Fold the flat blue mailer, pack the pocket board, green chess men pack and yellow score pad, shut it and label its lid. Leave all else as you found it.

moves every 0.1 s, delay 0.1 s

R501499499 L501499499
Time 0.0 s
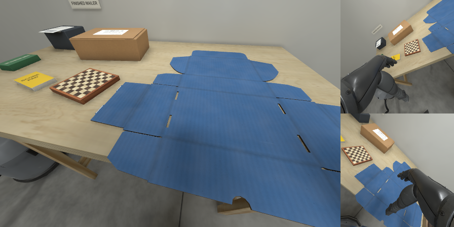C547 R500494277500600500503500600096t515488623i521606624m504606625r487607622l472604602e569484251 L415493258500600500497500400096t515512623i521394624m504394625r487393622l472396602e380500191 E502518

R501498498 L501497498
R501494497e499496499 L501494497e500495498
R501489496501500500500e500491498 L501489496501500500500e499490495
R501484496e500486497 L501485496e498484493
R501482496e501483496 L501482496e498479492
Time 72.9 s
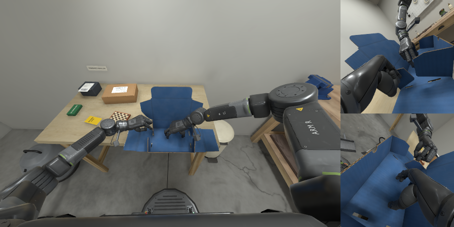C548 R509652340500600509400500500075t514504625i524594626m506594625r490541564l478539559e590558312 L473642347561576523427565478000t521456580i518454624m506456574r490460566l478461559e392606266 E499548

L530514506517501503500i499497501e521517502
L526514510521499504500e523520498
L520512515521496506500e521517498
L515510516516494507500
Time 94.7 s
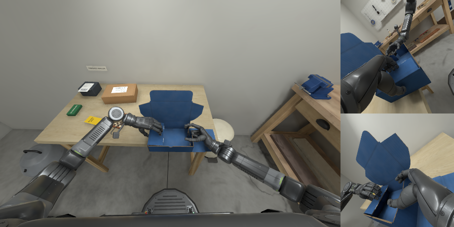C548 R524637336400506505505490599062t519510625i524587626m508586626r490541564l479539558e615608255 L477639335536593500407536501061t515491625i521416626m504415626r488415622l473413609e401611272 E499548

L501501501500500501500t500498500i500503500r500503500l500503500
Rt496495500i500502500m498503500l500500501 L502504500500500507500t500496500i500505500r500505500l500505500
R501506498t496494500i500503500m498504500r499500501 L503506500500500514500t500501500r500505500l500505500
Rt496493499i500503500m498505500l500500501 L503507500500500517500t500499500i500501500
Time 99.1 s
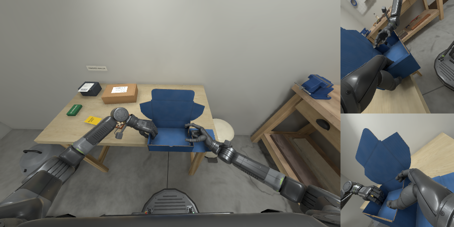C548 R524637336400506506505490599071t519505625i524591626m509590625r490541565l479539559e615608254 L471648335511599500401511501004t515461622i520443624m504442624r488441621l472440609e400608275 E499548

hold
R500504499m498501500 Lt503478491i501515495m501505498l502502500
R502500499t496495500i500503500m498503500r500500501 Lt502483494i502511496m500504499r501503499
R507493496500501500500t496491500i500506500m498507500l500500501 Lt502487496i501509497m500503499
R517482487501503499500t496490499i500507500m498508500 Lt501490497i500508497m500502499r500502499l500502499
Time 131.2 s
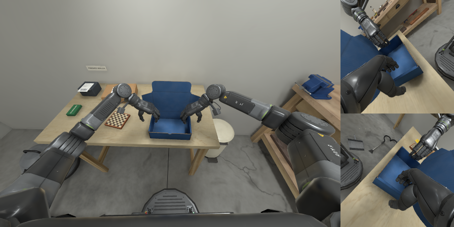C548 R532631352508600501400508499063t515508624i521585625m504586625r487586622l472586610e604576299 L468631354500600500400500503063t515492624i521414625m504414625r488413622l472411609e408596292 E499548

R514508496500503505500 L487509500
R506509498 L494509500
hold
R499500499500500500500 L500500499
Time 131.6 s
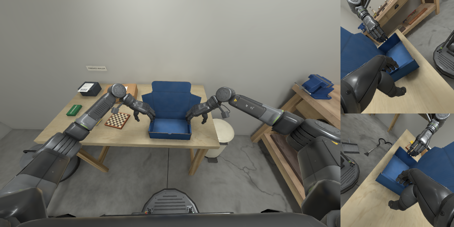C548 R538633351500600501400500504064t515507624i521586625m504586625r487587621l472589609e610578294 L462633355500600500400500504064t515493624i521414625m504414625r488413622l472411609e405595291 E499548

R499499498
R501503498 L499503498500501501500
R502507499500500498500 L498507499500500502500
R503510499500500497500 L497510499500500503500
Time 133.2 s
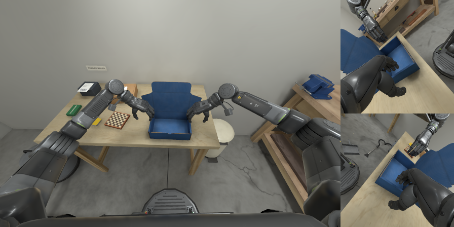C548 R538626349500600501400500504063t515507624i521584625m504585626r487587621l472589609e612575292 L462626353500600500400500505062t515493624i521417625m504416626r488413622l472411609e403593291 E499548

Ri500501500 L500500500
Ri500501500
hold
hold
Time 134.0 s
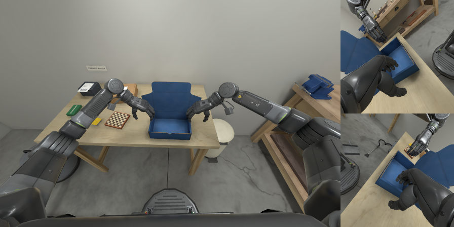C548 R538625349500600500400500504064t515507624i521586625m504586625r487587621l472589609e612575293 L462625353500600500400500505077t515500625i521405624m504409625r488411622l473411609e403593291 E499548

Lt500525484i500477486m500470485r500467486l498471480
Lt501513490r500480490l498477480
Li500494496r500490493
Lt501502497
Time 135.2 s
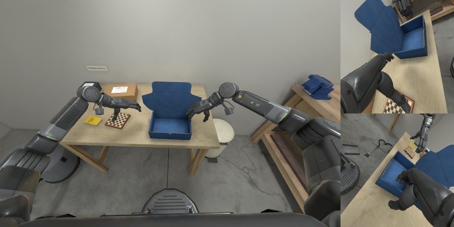C548 R538625349500600500400500504064t515507624i521586625m504586625r487587621l472589609e613575293 L435626358502600502417502444096t515529612i521377612m504375613r488376610l471380589e387593275 E499548

L449506530501460499500t500504498i500499500m500500501
L455511528501464499500t500502499
L464517522501470500500
L478530513500481500500
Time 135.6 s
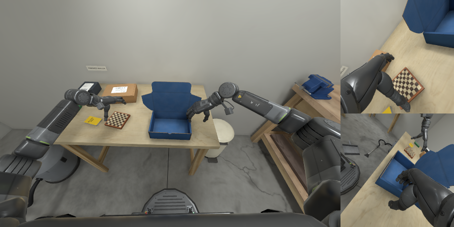C548 R538625349500600500400500504064t515507624i521586625m504586625r487587621l472589609e612575293 L415629368502600504458504409096t515529613i521378613m504377615r488376610l471380589e384593271 E499548

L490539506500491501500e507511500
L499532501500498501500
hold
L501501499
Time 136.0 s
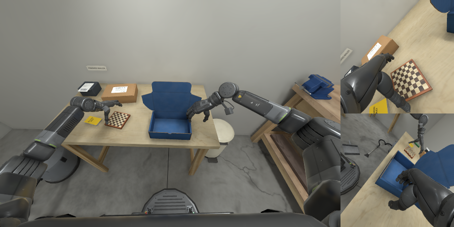C548 R538625349500600500400500504064t515507624i521586625m504586625r487587621l472589609e612575293 L409641372501600504474504403096t515529613i521377613m504376615r488376610l471380589e386596271 E499548

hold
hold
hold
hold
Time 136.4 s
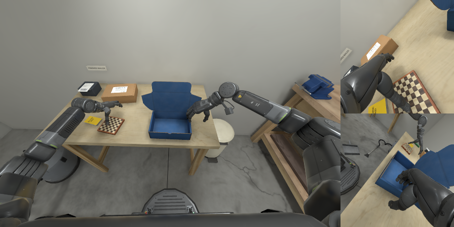C548 R538625349500600500400500504064t515507624i521586625m504586625r487587621l472589609e612575293 L409642372501600504474504404096t515529613i521377613m504376615r488376610l471380589e386596271 E499548

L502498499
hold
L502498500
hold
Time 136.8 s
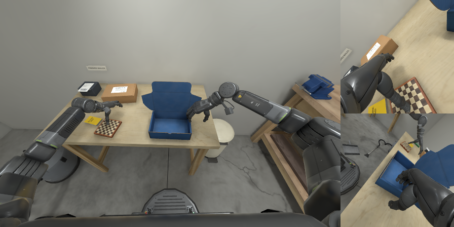C548 R538625349500600500400500504064t515507624i521586625m504586625r487587621l472589609e612575293 L409642372501600504474504404096t515529613i521377613m504376615r488376610l471380589e386596271 E499548

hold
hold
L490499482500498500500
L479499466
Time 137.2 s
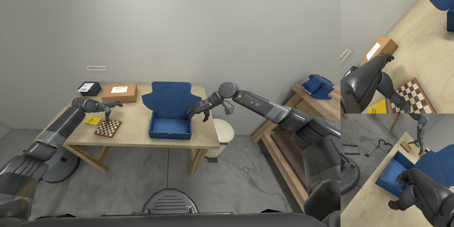C548 R538625349500600500400500504064t515507624i521586625m504586625r487587621l472589609e612575293 L409642372501600504474504404096t515529613i521377613m504376615r488376610l471380589e387596271 E499548

L472499456500497500500
L474498459501497499500
L484499473
hold
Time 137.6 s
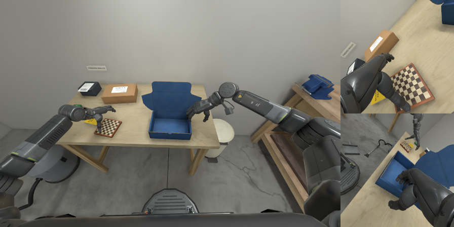C548 R538625349500600500400500504064t515507624i521586625m504586625r487587621l472589609e612575293 L401641359501600505478505403096t515530613i521377613m504376615r488376610l471380589e377592257 E499548

hold
hold
hold
L500509499
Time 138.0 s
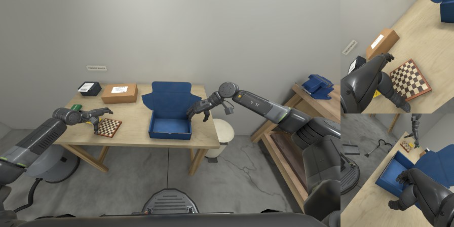C548 R538625350500600500400500504064t515507624i521586625m504586625r487587621l472589609e612575293 L399642356501600505478505403096t515530613i521377613m504376615r488376610l471380589e376591254 E499548

L500520499499500501500
L501526499
L501521500
L501518499
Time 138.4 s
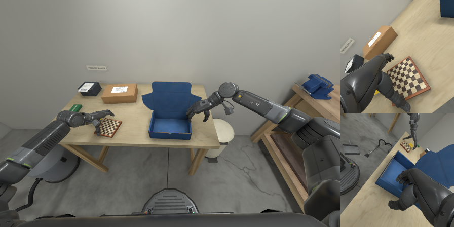C548 R538625350500600500400500504064t515507624i521586625m504586625r487587621l472589609e612575293 L399648356501600504478504402096t515530613i521377613m504376615r488376610l471380589e377594255 E499548

L500515499
L500510498
hold
hold
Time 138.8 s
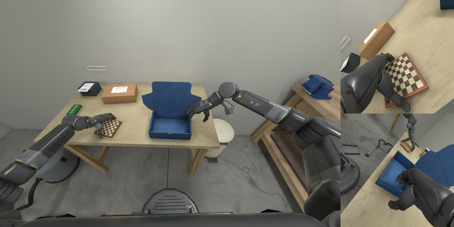C548 R538625349500600500400500504064t515507624i521586625m504586625r487587621l472589609e612575293 L399655356501600504478504402096t515530613i521377613m504376615r488376610l471380589e379596255 E499548

hold
Lt500495503i500506504m500506504r500505504l501504504
hold
Li500505504m500506504r500505504l501504504
Li500505503m500505503r500506504l500505504
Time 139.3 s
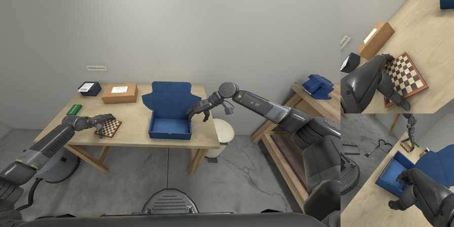C548 R538625349500600500400500504064t515507624i521586625m504586625r487587621l472589609e612575293 L399655356501600504478504402096t515527614i521382617m504382618r488380614l472383593e379596255 E499548

Li500501500m500505503r500506504l500505504
Lt500497502i500500499m500505503r500506503l500505504
Lt500501499m500505503r500506503l500505504
Li500498499m500506503r500501500l500505504
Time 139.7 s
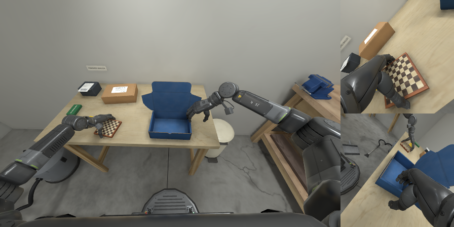C548 R538625350500600500400500504064t515507624i521586625m504586625r487587621l472589609e612575293 L399654356501600504478504402096t515525616i521384617m504385621r488386618l472389598e379596255 E499548

Li500498499m500507503l500504503
Lm500507503l500506504
Lm500508503
Lt500496502i500501501m500504501l500498499
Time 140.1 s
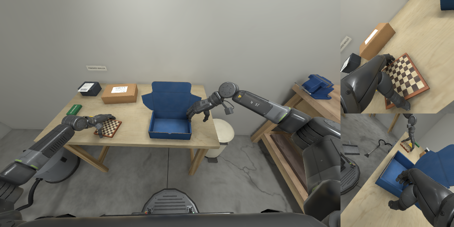C548 R538625350500600500400500504064t515507624i521586625m504586625r487587621l472589609e612575293 L399654356501600505478505403096t515527614i521382616m504387623r488387618l472396603e379596255 E499548

Lt500486506i500507503m500507501r500501501
Lt501476509i500513505m500511501r500503501
Lt500475508i500513504m500514502r500505502
Lt499474507i500513505m500517503r500506502l500501500
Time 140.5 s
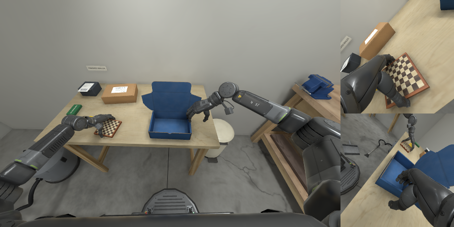C548 R538625350500600500400500504064t515507624i521586625m504586625r487587621l472589609e612575293 L398654356501600504478504402096t516522618i521386618m504387623r488387618l472394601e379596255 E499548

L501497499t498473507l500502501
L501488499t498474506
L501472500
L500455500
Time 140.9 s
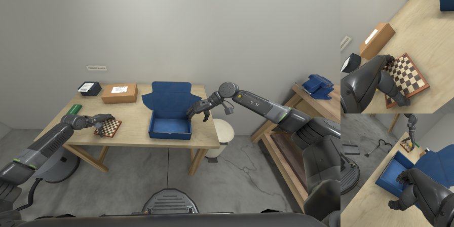C548 R538625349500600500400500504064t515507624i521586625m504586625r487587621l472589609e612575293 L399651356501600504478504402096t517520619i521386619m503387623r487387618l473398604e379596255 E499548

L503448498501501500500t496476506i500514505m501518503r501507502
L508449496500503500500
L520458493500508499500t495477505
L534469489500514500500
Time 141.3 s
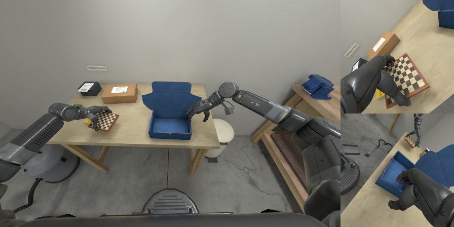C548 R538625349500600500400500504064t515507624i521586625m504586625r487587621l472589609e612575293 L400633355501600504476504403096t517521619i521386619m504387624r488387618l473398604e375589255 E499548

L550481485500520500500
L562489484500525500500
L567494486500526499500t495477505i500514504
L565497492500525500500
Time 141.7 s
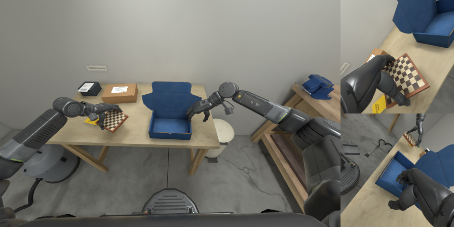C548 R538625349500600500400500504064t515507624i521586625m504586625r487587621l472589609e612575293 L421626350502600504450504414096t517521619i521386619m504387624r488387618l473398604e375588257 E499548

L563499497500525500500
L561500502500524500500t494478505m501519503
L562501504500524499500
L564501505500525499500
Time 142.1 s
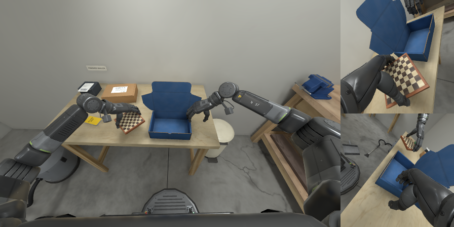C548 R538625349500600500400500504064t515507624i521586625m504586625r487587621l472589609e612575293 L445627350503600503424504435096t515521619i521386619m504387624r488387618l473398604e383594268 E499548

L566501506500525499500
L566501506500525500500t495479505r501508503
L566502506500525500500
L566502506501525500500
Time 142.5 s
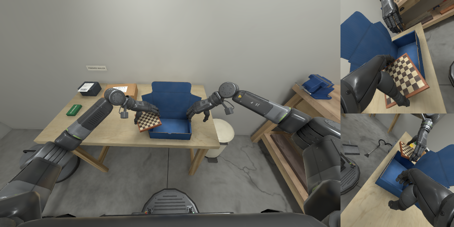C548 R538625349500600500400500504064t515507624i521586625m504586625r487587621l472589609e612575293 L471628353504600501406504465096t515521619i521386619m504387624r488387618l473398604e399598284 E499548

L566501506501525499500t496480504r500509503
L565501506501525500500
L551500504500520500500
L527499501500511500500
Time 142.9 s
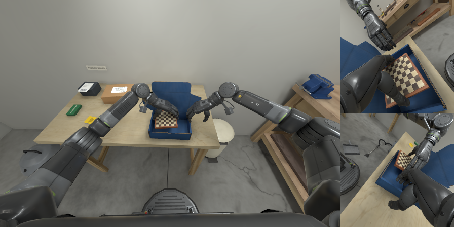C548 R538625349500600500400500504064t515507624i521586625m504586625r487587621l472589609e612575293 L496629356504600500400504499096t515520619i521386619m504387624r488387618l473398603e420597298 E499548

hold
Lt496482504r501510503
hold
hold
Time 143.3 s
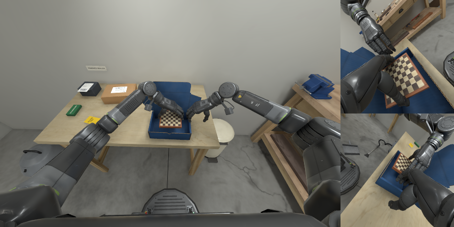C548 R538625349500600500400500504064t515507624i521586625m504586625r487587621l472589609e612575293 L500629356504600499400504505096t515521619i521386619m504387624r488387618l473398603e427595301 E499548

hold
hold
L499499499
L498499499t497482504i499514504r500511503
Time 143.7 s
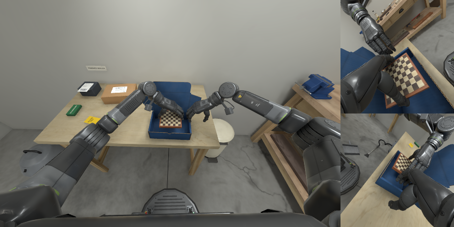C548 R538625349500600500400500504064t515507624i521586625m504586625r487587621l472589609e612575293 L500629356504600499400504504096t515521619i521386619m504387624r488387618l473397603e427595301 E499548

hold
hold
hold
L499515500
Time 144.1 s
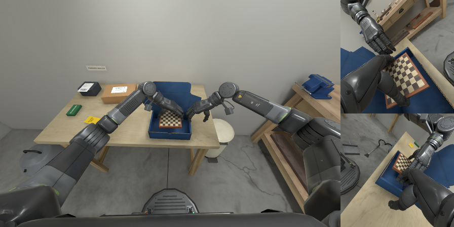C548 R538625349500600500400500504064t515507624i521586625m504586625r487587621l472589609e612575293 L500629356504600499400504504096t516521619i521386619m504387624r487388618l473397603e427595301 E499548

L499530500
L498541500
L498538500501500499500
L499532500i500515505m502520503
